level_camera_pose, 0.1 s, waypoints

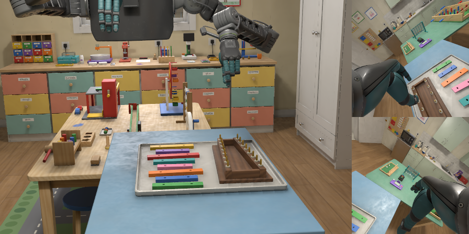R -171 57 1291, 0 100 0, 6 0 -100, 96, tips 15 -12 123, 21 106 124, 4 106 125, -13 107 122. L 163 251 1496, 0 100 0, -5 0 100, 29, tips 15 -17 124, 15 -77 126, 6 -44 74, -10 -40 66. Camera 555, -1 24 97, 100 2 0
R457514573500600500506500400096t500500500i500500500m500500500r500500500 L541563624500600500495500600029t500500500i500500500m500500500r500500500

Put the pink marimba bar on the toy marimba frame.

L530578623500600500494500600022t500495499i500508499r500500499
